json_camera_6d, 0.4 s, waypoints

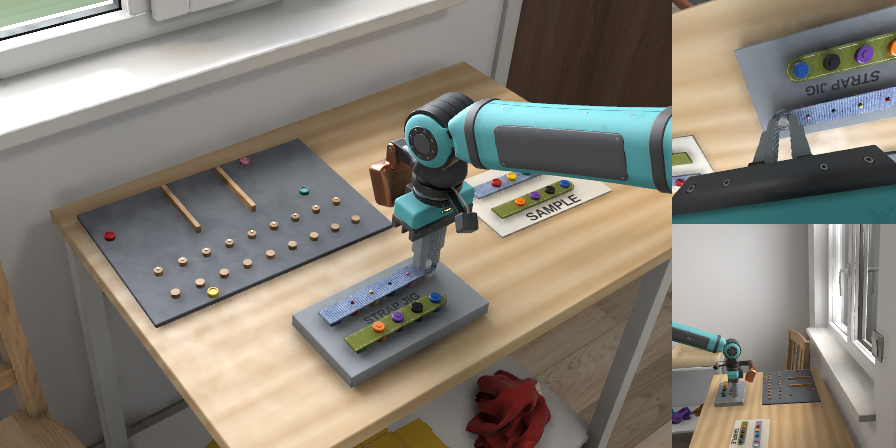R 132 49 1305, -4 77 64, -80 36 -48, 15. Base. Camera 923, 4 -77 -64
{"arm": {"position": [0.132, 0.049, 1.305], "rotation": [0.593, 0.537, -0.600, -0.804, 0.355, -0.477], "gripper": 0.015}, "base": [0.000, 0.000, 0.000]}

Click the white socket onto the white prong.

{"arm": {"position": [0.132, 0.051, 1.306], "rotation": [0.593, 0.538, -0.599, -0.804, 0.355, -0.477], "gripper": 0.000}, "base": [0.000, 0.000, 0.000]}
